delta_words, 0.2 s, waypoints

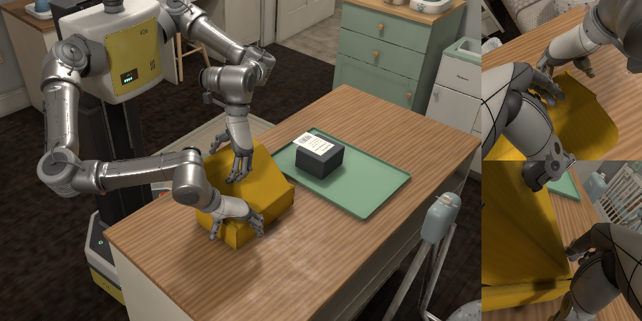R -25 920 870, -1 100 5, 98 0 21, 104, tips 9 -10 133, 24 108 136, 7 112 135, -12 114 132. L -60 794 996, -47 87 10, -55 -38 74, 84, tips 10 -1 134, 25 -101 135, 7 -101 135, -12 -102 131. Base. Camera 1822, -1 62 79, 100 1 0

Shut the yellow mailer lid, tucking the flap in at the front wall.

R left 1 away 2 tipaway 0t500501500i501505498m500500500r500499500 L left 2 down 6 away 4 tipnear 4 tipright 4 open 1t500500500i500500500m500499500 B500500500
